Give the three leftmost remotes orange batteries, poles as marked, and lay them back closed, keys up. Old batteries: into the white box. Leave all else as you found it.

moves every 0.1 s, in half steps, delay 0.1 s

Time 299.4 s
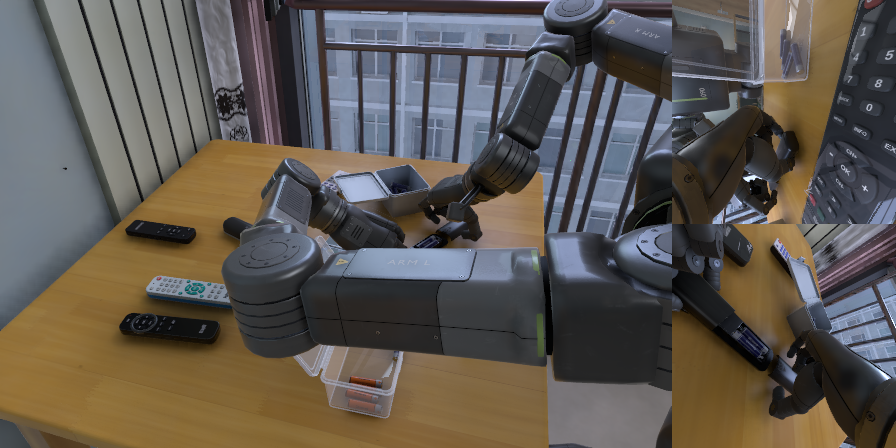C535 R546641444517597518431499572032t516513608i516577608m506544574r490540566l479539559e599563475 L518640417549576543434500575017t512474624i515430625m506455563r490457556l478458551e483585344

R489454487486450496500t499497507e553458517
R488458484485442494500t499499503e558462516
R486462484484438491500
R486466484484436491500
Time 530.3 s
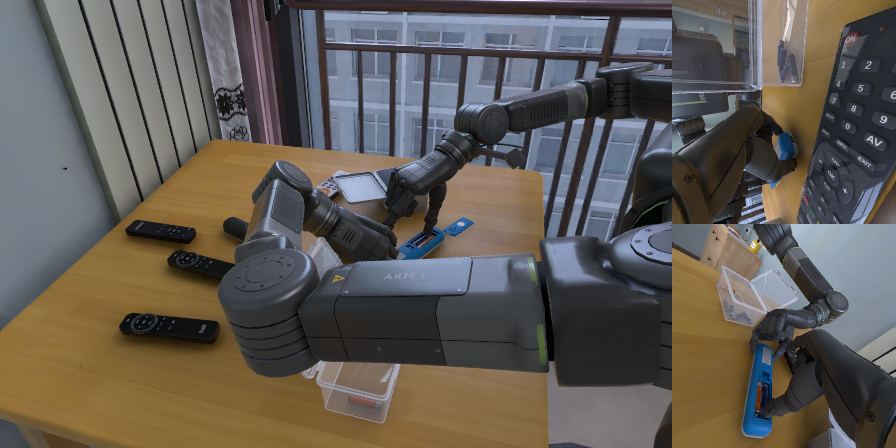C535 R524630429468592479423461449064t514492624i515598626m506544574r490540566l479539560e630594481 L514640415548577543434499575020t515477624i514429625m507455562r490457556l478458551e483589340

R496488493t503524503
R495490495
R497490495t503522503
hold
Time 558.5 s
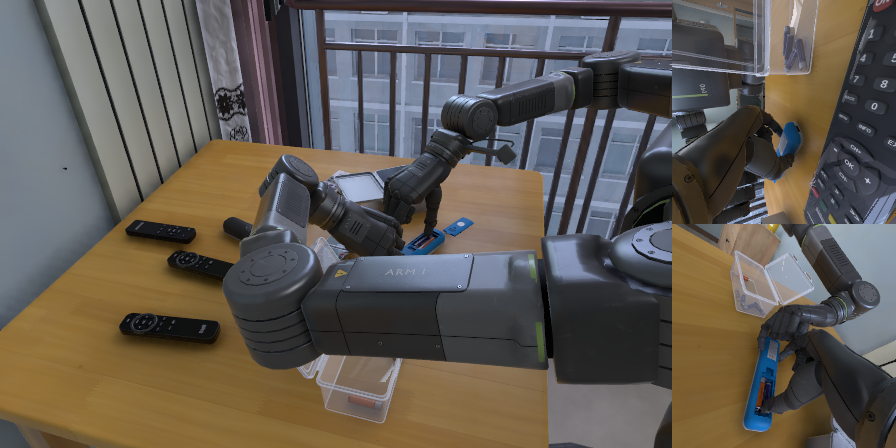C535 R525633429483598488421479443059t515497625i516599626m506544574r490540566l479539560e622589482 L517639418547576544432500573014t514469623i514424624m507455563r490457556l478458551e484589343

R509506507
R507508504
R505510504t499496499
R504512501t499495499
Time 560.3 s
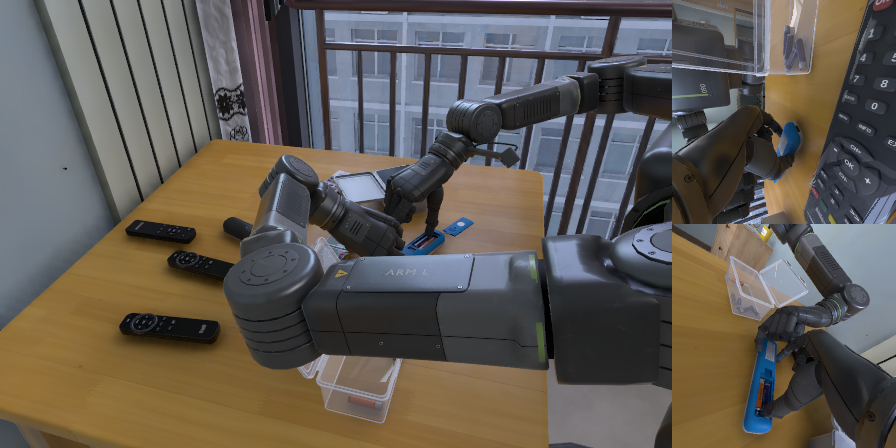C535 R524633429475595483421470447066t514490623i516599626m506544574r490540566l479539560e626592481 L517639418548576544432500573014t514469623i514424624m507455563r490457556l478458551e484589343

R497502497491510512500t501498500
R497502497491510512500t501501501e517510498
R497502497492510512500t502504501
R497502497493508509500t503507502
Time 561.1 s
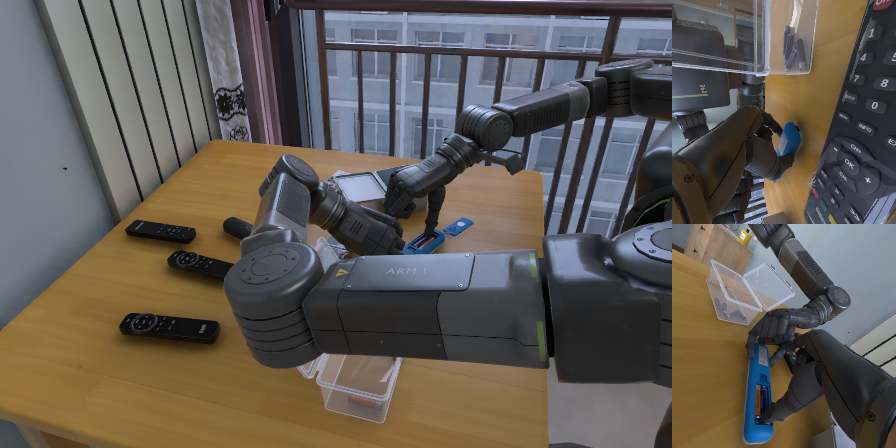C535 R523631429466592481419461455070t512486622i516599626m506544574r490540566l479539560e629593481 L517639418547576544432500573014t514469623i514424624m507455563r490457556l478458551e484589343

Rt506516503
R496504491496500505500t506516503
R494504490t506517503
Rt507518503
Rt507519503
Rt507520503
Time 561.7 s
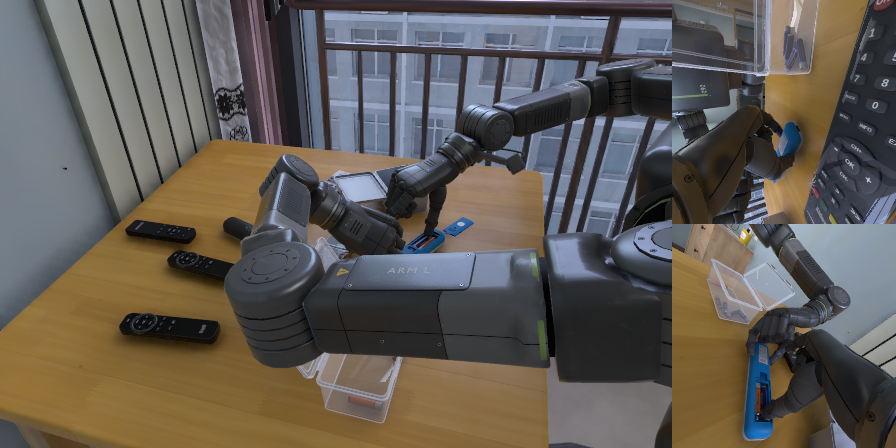C535 R524631430466592482420461455067t514489623i516599626m506544574r490540566l479539560e629593481 L517639418547576544432500573014t514469623i514424624m507455563r490457556l478458551e484589343

Rt507521503
hold
Rt507522503
R493502488
R493500488t508523503
R493496488
R493494488t508524504
R493492488
R494490490t507525504
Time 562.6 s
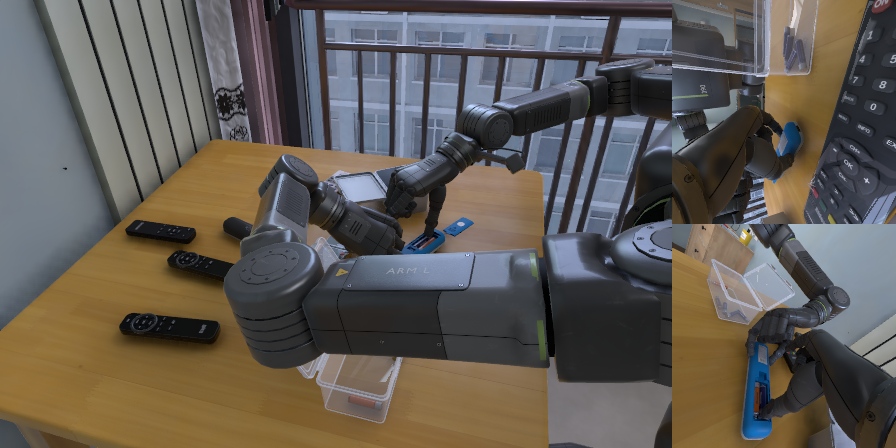C535 R523631429466592481420461455067t515489623i516599626m506544574r490540566l479539560e629593481 L517639418547576544432500573014t514469623i514424624m507455563r490457556l478458551e484589343

R496490491
R496492493t503518503
R501494498t496491499
R502494501t494484498
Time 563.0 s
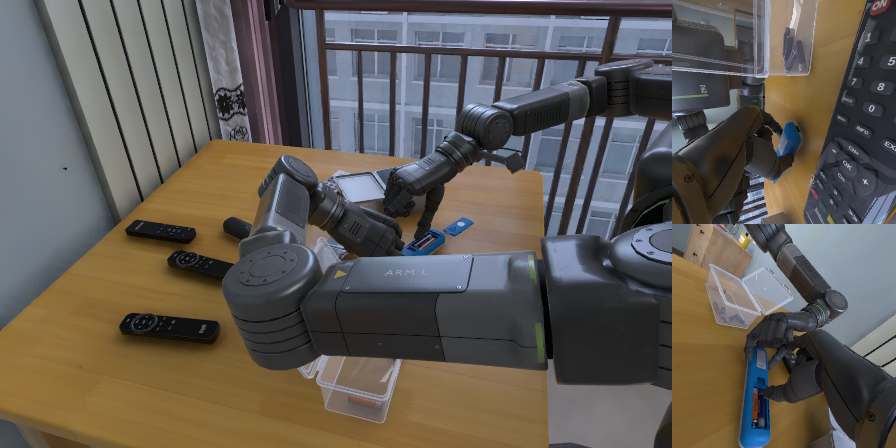C535 R522629428465591480420459455045t521511627i516599626m506544574r490540566l479539560e629593481 L517639418548576544432500573014t513469623i514424624m507455563r490457556l478458551e484589343

R504494501
R502494501
R502494501t499497499
R502494501
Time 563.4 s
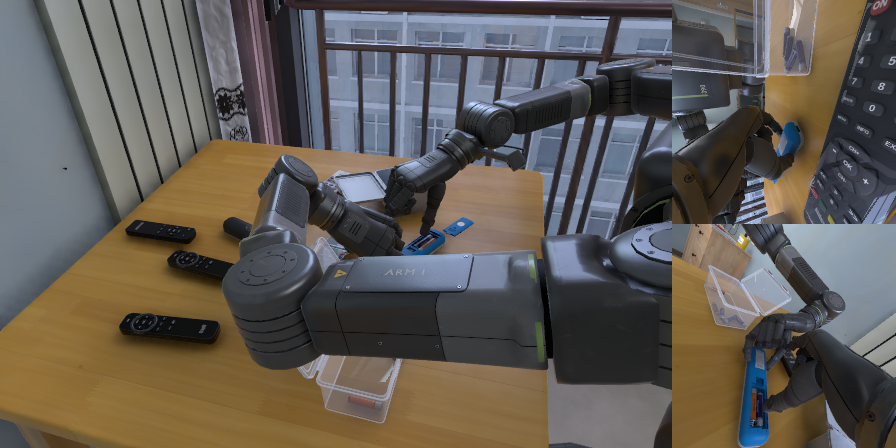C535 R523628428464591480420459456060t515496625i516599626m506544574r490540566l479539560e630593481 L517639418548576544432500573014t513469623i514424624m507455563r490457556l478458551e484589343

hold
hold
hold
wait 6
R501508496508496488500
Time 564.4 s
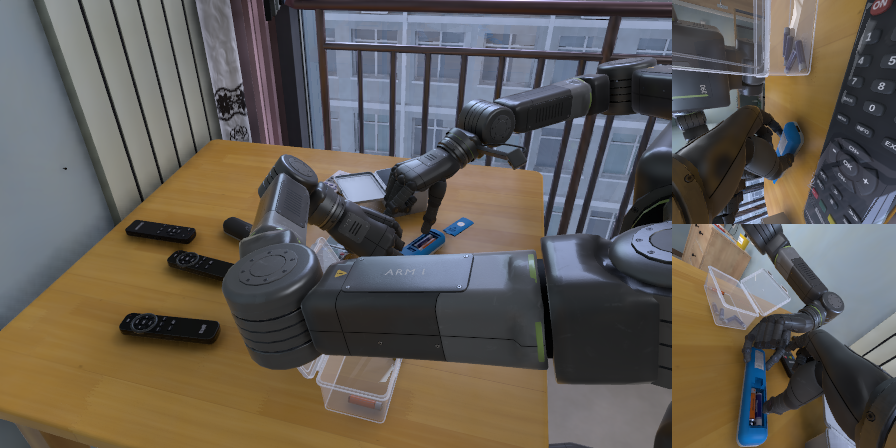C535 R523628429464591480420459456061t515495624i516599626m506544574r490540566l479539560e630592482 L517639418548576544432500573014t513469623i514424624m507455563r490457556l478458551e484588343

R504516495515492477500
R504518495515488477500
R504516495511486482500
R503514497508490488500
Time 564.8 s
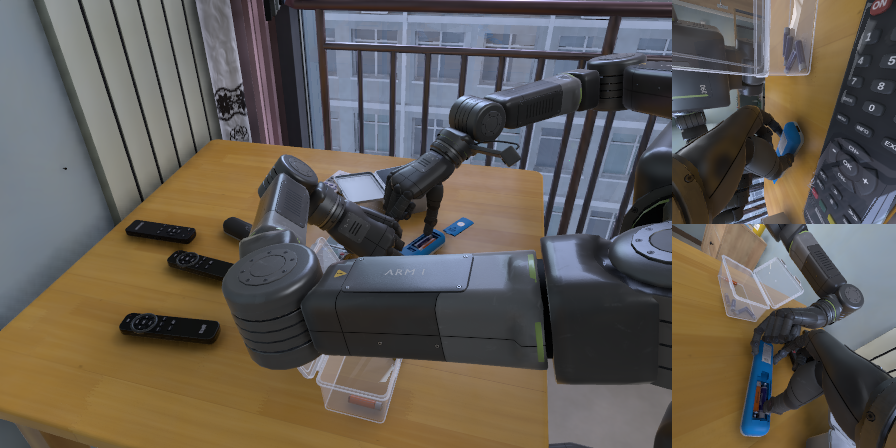C535 R524632428479597486419475447061t515495624i516599626m506544574r490540566l479539560e623590482 L517639418548576544432500573014t513469623i514424624m507455563r490457556l478458551e484588343

R503510497504494493500
R504506501503496497500
R505504504
R507504506500500500500
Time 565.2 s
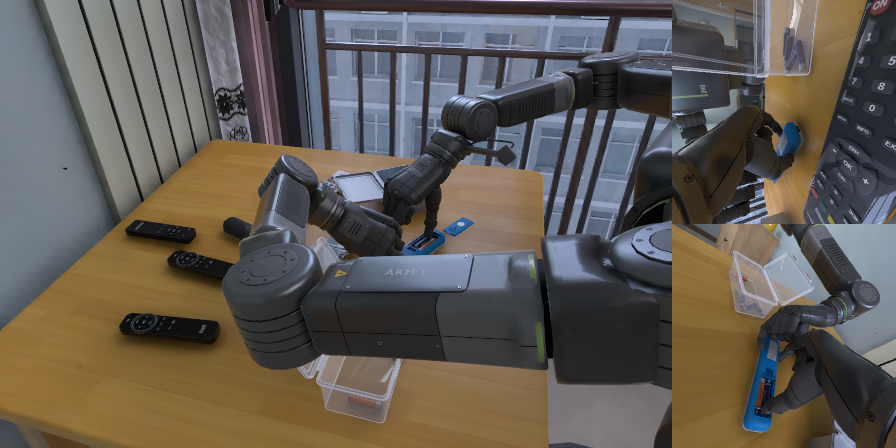C535 R525633428483598488420480443060t515496625i516599626m506544574r490540566l479539560e621589481 L517639418548576544432500573014t513469623i514424624m507455563r490457556l478458551e484588343

R507506506
R509506507
R509506505t499497499
R507510504
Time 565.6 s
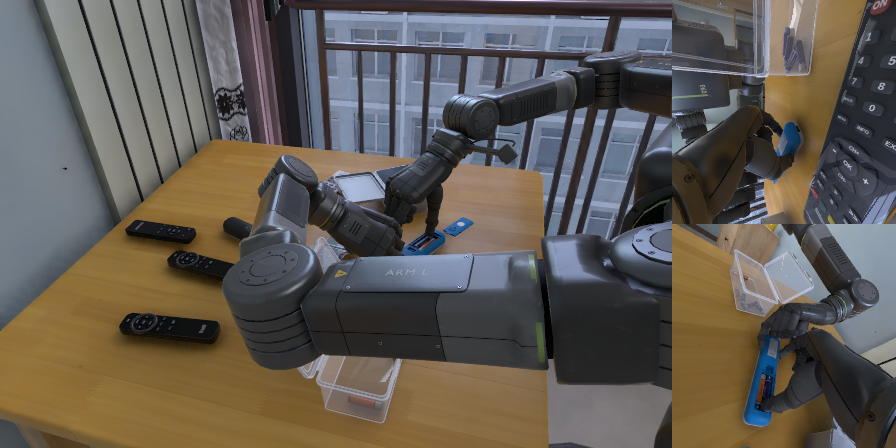C535 R526633429483598488420480444058t515498625i516599626m506544574r490540566l479539560e623589482 L517639418548576544432500573014t513469623i514424624m507455563r490457556l478458551e484589343

R504512501t499495499
R503514503t499494499
R503516503t499493499
hold
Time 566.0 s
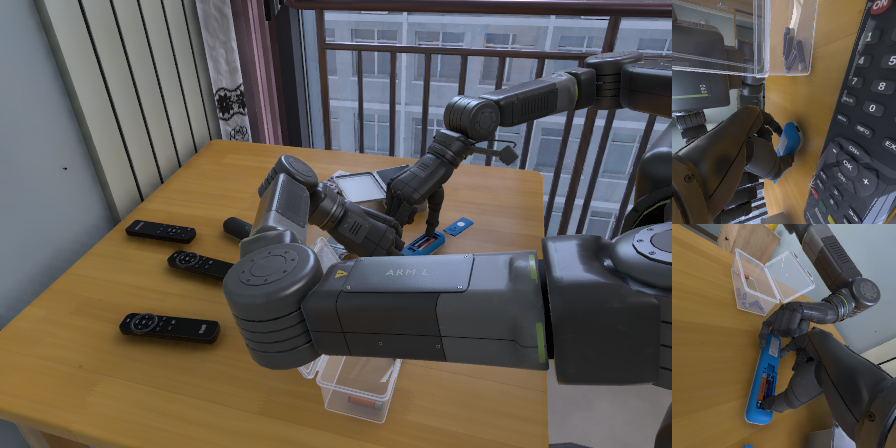C535 R526634429483598488420480443057t515499625i516599626m506544574r490540566l479539560e623589482 L517639418548576544432500573014t513469623i514424624m507455563r490457556l478458551e484589343

Rt499491498
hold
Rt499490497
Rt499489497
R506510502494502507500t500496499
R504504501489504516500t500507501i500490502m500500499r500500499l500500499
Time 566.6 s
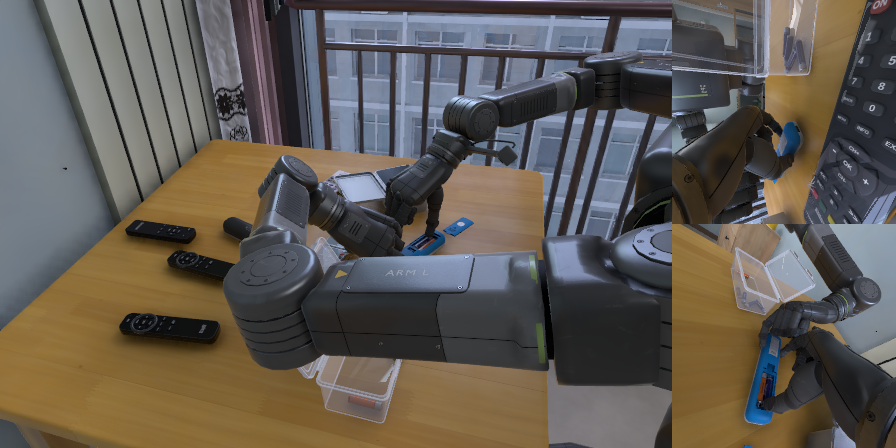C535 R526634429484598488420480444058t515498625i516599626m506544574r490540566l479539560e623589482 L517639418548576544432500573014t513469623i514424624m507455563r490457556l478458551e484589343

R504502501486504521500t501519501i500479502m500500497r500500497l501500497
R502502501486504521500t502536499i501465500
R499502496487502517500t502539497i502467497m500500497r500500497l501501497
R496502493487502517500t502545494i502471494m500500497r500500497l501500497e519516497
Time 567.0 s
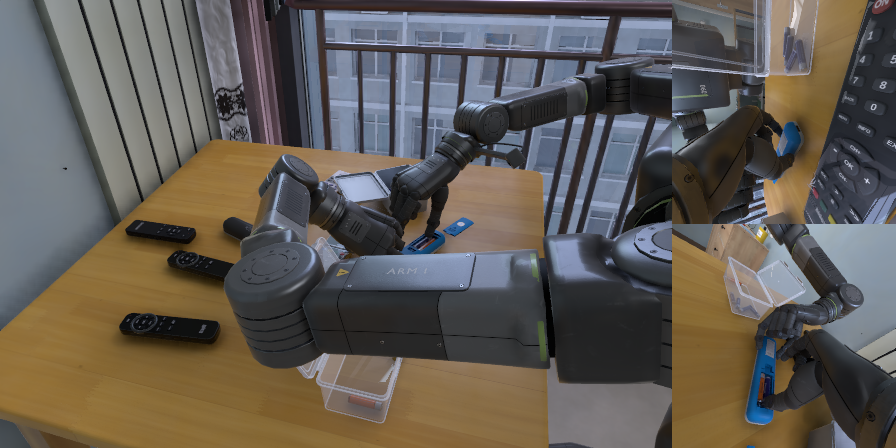C535 R527633430473595482421468448040t515502625i516570627m506544571r490540564l479539557e628592482 L517639418547576544432500573014t514469623i514424623m507455563r490457556l478458551e484589343

R491500487489502518500t500495499i499530499m500500502r500500502l500500502
R489498487489500516500t500494499i498539501m500500502r500501503l500500504
R487498486492500514500t501494499l500500503
Rm500500503r500500502l500500502
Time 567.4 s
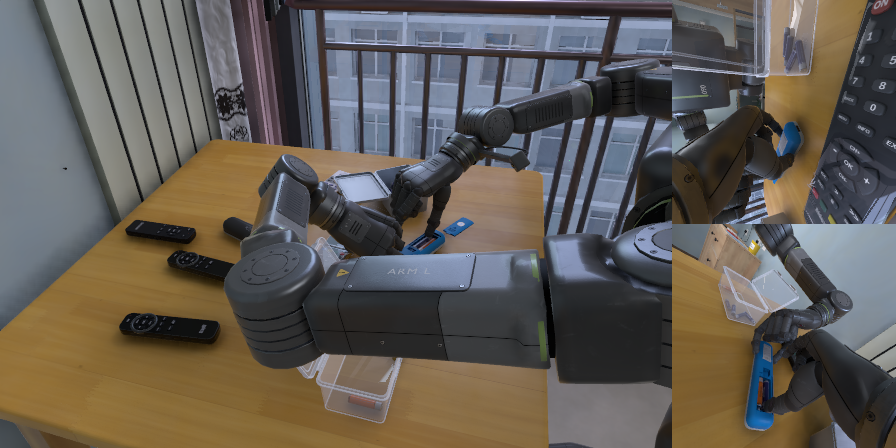C535 R526631429466591478424459450057t514495624i515590627m506544572r490540565l479539559e631593482 L517639418548576544432500573014t514469623i514424623m507455563r490457556l478458551e484589343

hold
Rt501506501
Rt502507501
Rt502509501
Rt502510501
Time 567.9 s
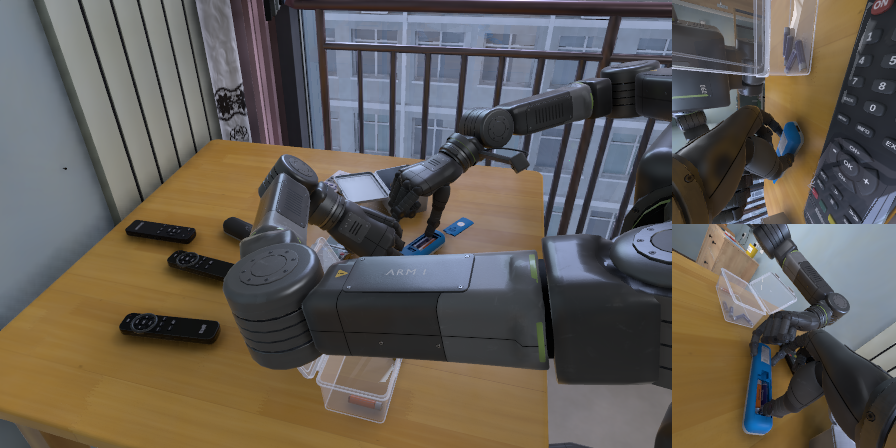C535 R525631429464591477424458450061t515493623i515595626m506544574r491540566l479539560e632594481 L517639418547576544432500573014t514469623i514424623m507455563r490457556l478458551e484589343

Rt502510501
Rt502511501
hold
Rt502512501
Rt502512501
Rt502513501
Rt502514501
R496502491
R496500491t502515502
R496500491
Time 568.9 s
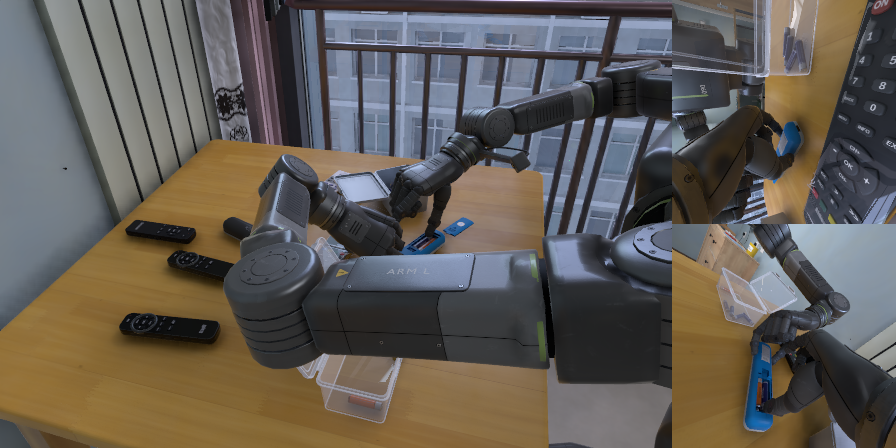C535 R526631430464591477424458450059t514495624i515595626m506544574r491540566l479539560e632594481 L517639418547576544432500573014t514469623i514424623m507455563r490457556l478458551e484589343

R496498493t502516502
R496496493t503517502
R496494493t503518501
R496492493497500503500t503519501
R496490493
Rt503520501
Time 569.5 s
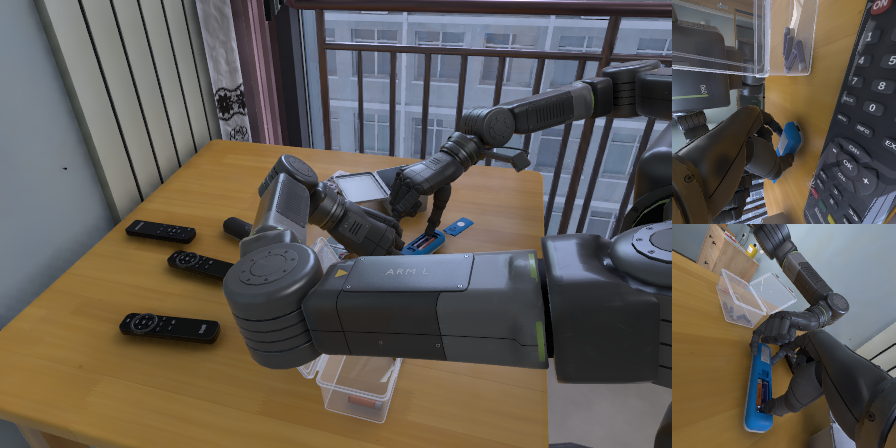C535 R526630430464591477424458450059t514495624i515595626m506544574r491540566l479539560e632594481 L517639418547576544432500573014t514469623i514424623m507455563r490457556l478458551e483589343

Rt503520501
Rt503521501
hold
hold
Rt503521502
Rt503522502
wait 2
Rt503523501 L504514499
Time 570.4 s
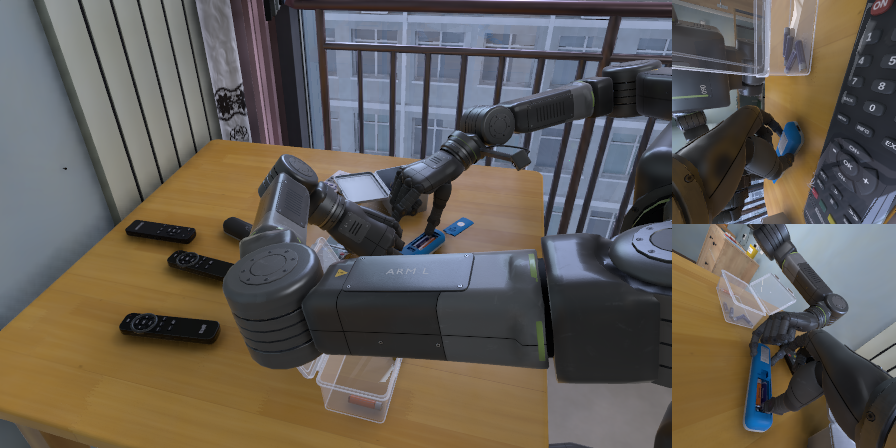C535 R526630430464591477424458450058t515496624i515595626m506544574r491540566l479539560e632593481 L517639418547576544432500573014t514468623i514423623m507455563r490457556l478458551e483589342

hold
R496494493497498503500 L505516497
hold
Rt504523501 L505518497t508455473i511556473
R496494493 L504520499
hold
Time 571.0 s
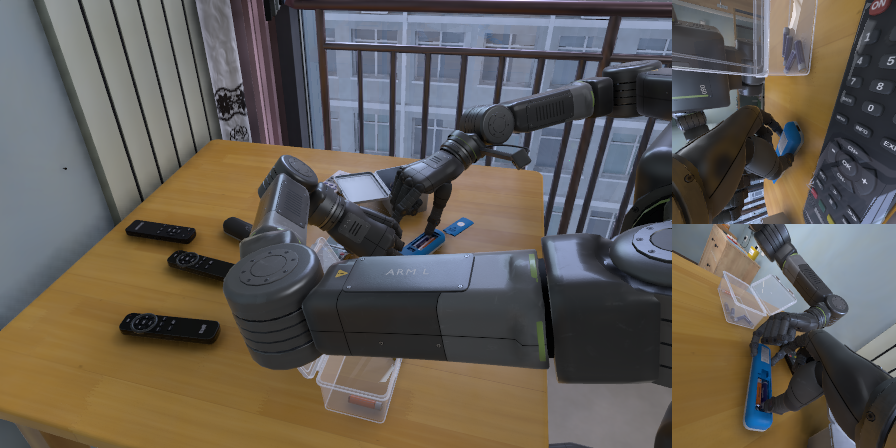C535 R526630430465590476425457449057t515497624i515595626m506544574r491540566l479539560e633594481 L517639418548576544432500573014t513468623i514423623m507455563r490457556l478458551e483589342

Rt503523501 L507518498
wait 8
R494492492t503523501
hold
R495490495
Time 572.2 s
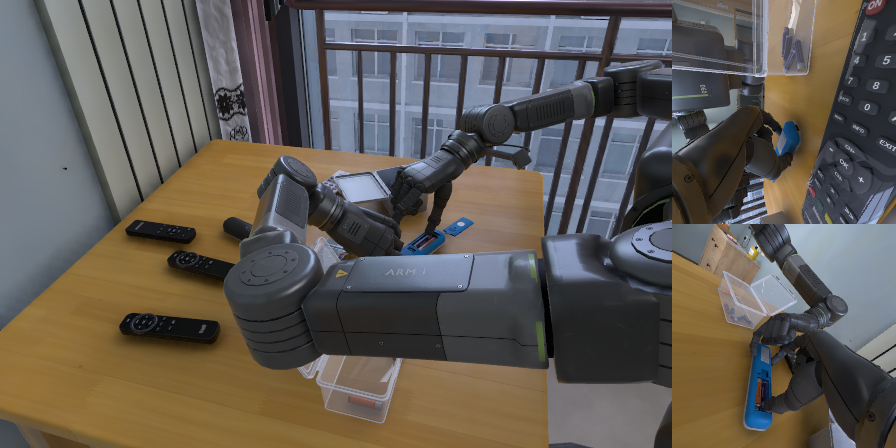C535 R526630430465590476425457449057t515497624i515595626m506544574r491540566l479539560e633594481 L516639418548576544432500573013t512467622i514421623m507455563r490457556l478458551e484589343

R495490495
R496490493
R494490492
R494490492
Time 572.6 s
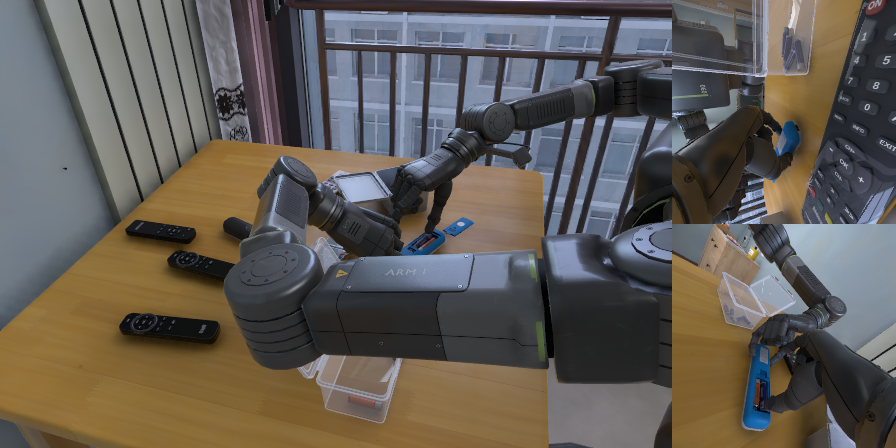C535 R526629430464590476425457449055t515499625i515595626m506544574r491540566l479539560e633593482 L516639418548576544432500573013t512467622i514421623m507455563r490457556l478458551e484589343

R494492492498498501500
R496494493t503520500
R496496493
hold
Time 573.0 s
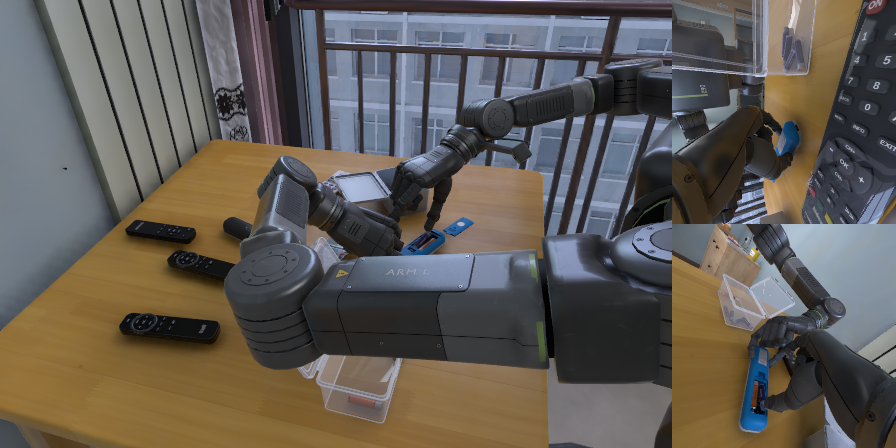C535 R526628430465591476425458449054t515500625i515595626m506544574r491540566l479539560e633593482 L516639418548576544432500573013t512467622i514421623m507455563r490457556l478458551e484589343

R494498492t502517500
hold
Rt502516501
Rt502516501
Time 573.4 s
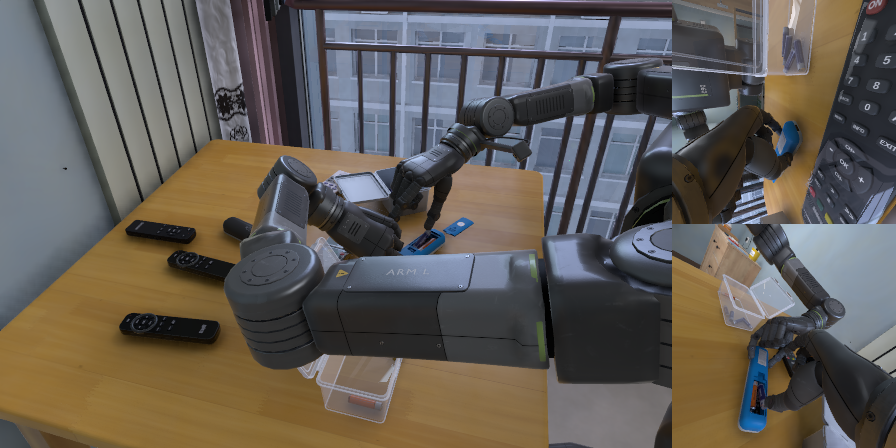C535 R526627430466591476425458449053t515501625i515595626m506544574r491540566l479539560e632592482 L516639418548576544432500573013t512467622i514421623m507455563r490457556l478458551e484589343

Rt502515501
hold
Rt502514501
hold
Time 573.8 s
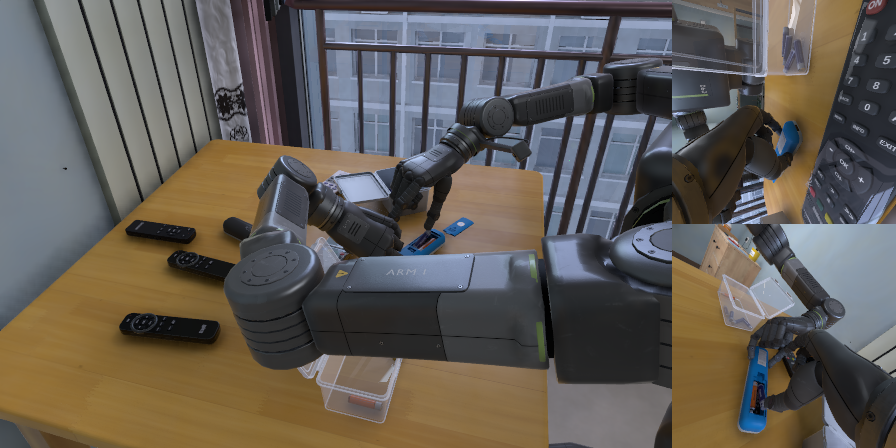C535 R526627430465591476425458449054t515500625i515595626m506544574r491540566l479539560e632593482 L516639418548576544432500573013t512467622i513421623m507455563r490457556l478458551e484589343

hold
R498500493t501514501
R499500496
R501500498t501513500
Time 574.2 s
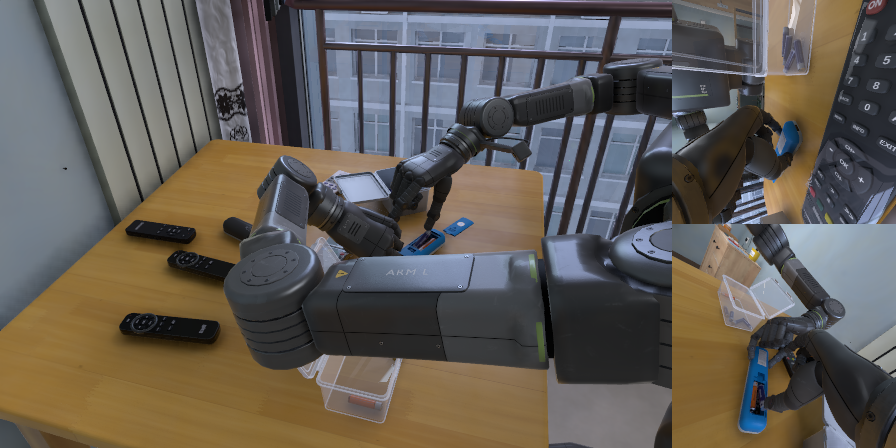C535 R526627430465591476425458449054t515500625i515595626m506544574r491540566l479539560e632593482 L516639418548576544432500573013t512467622i513421623m507455563r490457556l478458551e484589343

R502500499
R502500499499502504500t501511500
R502498499t501509500
R502498499t501507501
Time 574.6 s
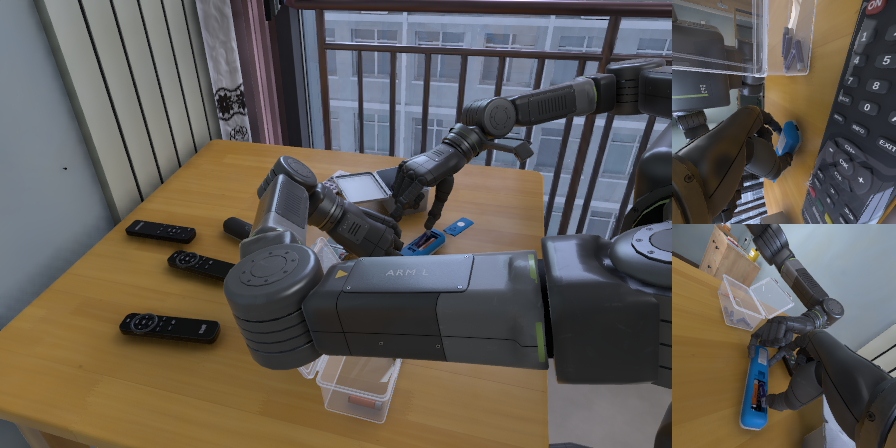C535 R527627431464590476425457449050t515504625i515595626m506544574r491540566l479539560e634593482 L516639418548576544432500573013t512467622i513421623m507455563r490457556l478458551e484589343

R502498501t501505501
R502500501t501503501
R504500501t501502500
R505500504t501502500
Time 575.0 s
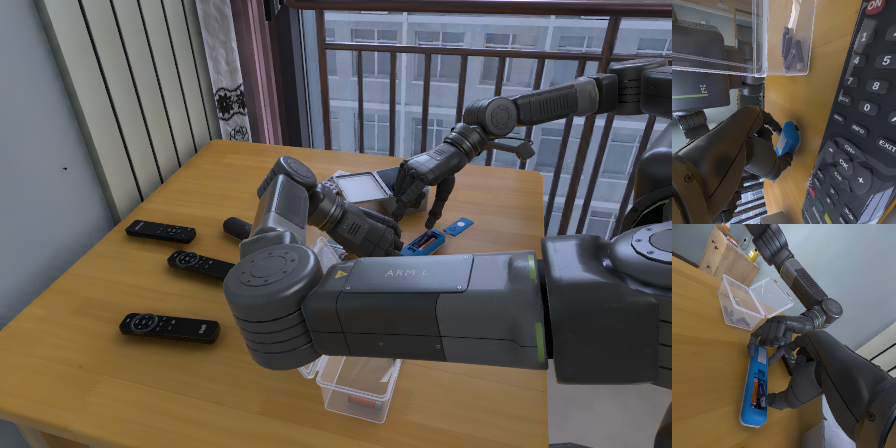C535 R528627431464590476426457449050t515504625i515595626m506544574r491540566l479539560e635593482 L516639418548576544432500573013t512467622i513421623m507455563r490457556l478458551e484589343

R509496505t501501500
R507490504501500498500t500500499 L507516496
R504484501504500495500t500496500 L507514496
R500486500t499494500 L507512498
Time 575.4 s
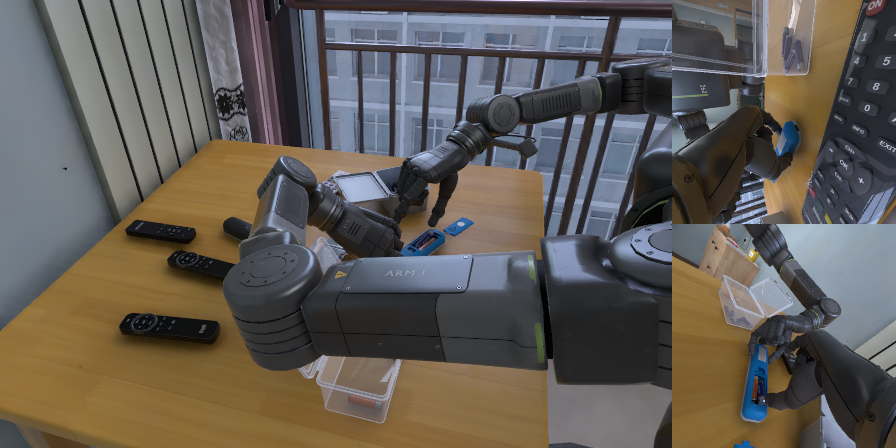C535 R529626432465590476425457449050t516504625i515595626m506544574r491540566l479539560e637593482 L516639418548576544432500573013t512467622i514422623m507455563r490457556l478458551e484589343

Rt499495500 L507510498
hold
L507510496
hold
hold
R501498498
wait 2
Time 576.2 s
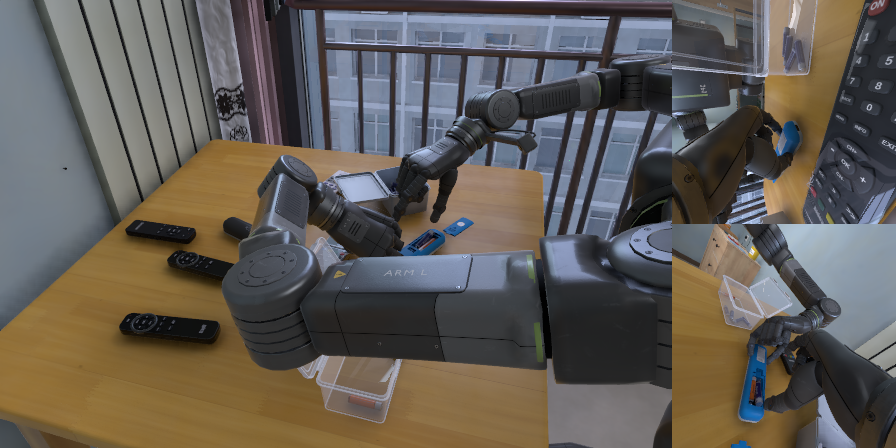C535 R529625432466591477425459449055t515499625i515595626m506544574r491540566l479539560e636591482 L516639418547576544432500573013t513467622i514422623m507455563r490457556l478458551e484589343

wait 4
R501498496
hold
hold
hold
R502502501503486497500t500504500i500496500
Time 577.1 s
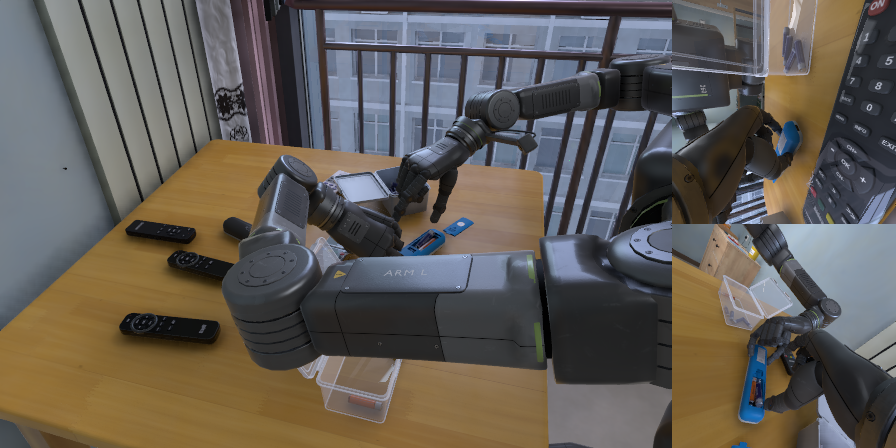C535 R529625432466591477425459449055t515499625i515595626m506544574r491540566l479539560e636591482 L516639418547576544432500573013t512467622i514422623m507455563r490457556l478458551e484589343

R504504501506472493500t500507497i500490492
R504504501508464494500t500510491i500490490
R502502501507462496500t500511485i500490484
R502504501507462496500t501509485i501490488
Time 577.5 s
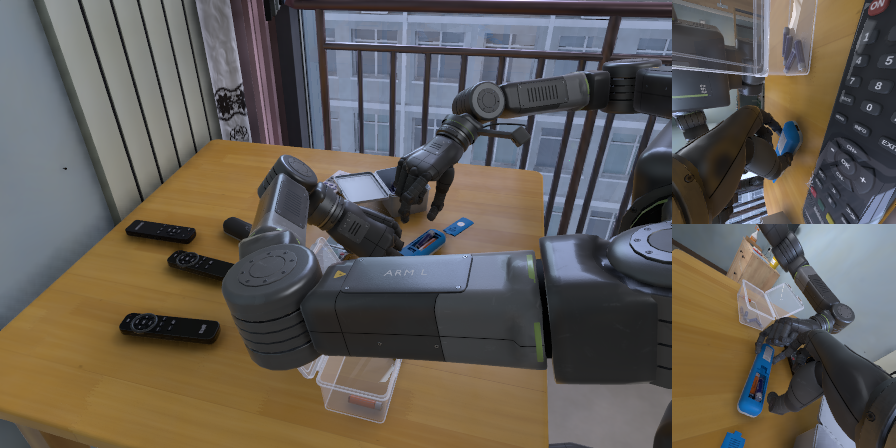C535 R530626433474593475434464434040t515509619i515583617m506544574r491540566l479539560e632592482 L517639418547576544432500573013t512467622i514422623m507455563r490457556l478458551e484589343

R504504501507464496500t501510490i501490493e457498497
R504502499507464496500t501512495i501490498
R504502499509464496500i501489500
R504504501509464496500t501509500i501490500
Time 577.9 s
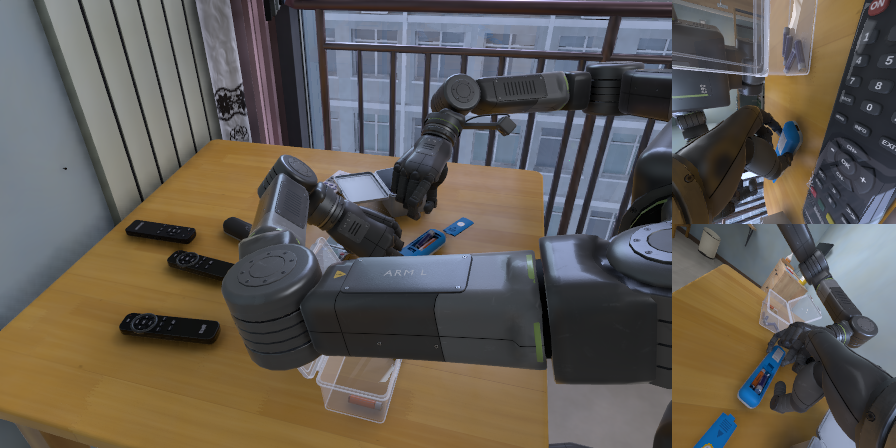C535 R531628433484595475456470415017t516524606i517568608m506544574r491540566l479539560e622593481 L517639418547576544432500573013t512467622i514422623m507455563r490457556l478458551e484589343

R504504501509464496500t501506500i501495500
R504504501509464498500t501505500i501496500
R504504499509464498500t500501500i500499499
R504504499510464501500t500502498i501491496m500500498r499500499l500500499
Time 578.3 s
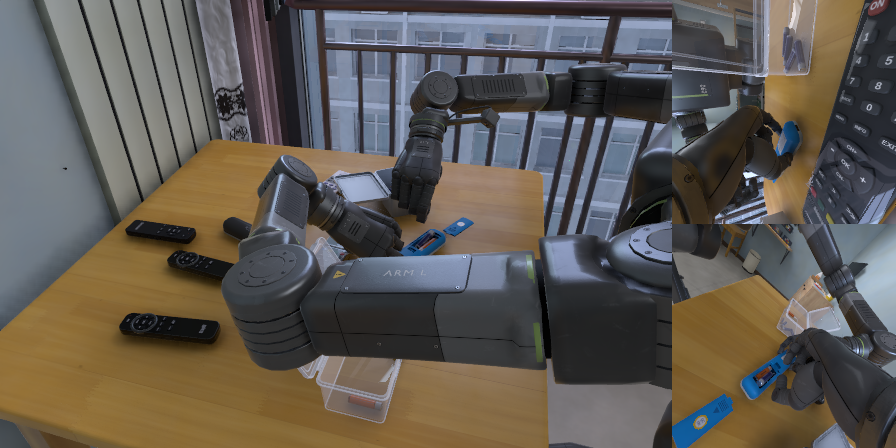C535 R531629433491597477476476406008t517530606i518562608m506544574r491540566l479539560e615592479 L517639418547576544432500573013t512467622i514422623m507455563r490457556l478458551e484589343

R504504499510464501500t500499500i500499500m501500500r499500500e457488490
R506506500510462501500t500502499i500499500m500500501 Le501498504
R504504501510464501500t501512495i501492496m500500499r500500498l500500499
R504504499510464501500t500502501i499502501m499500500r501500500l500500501
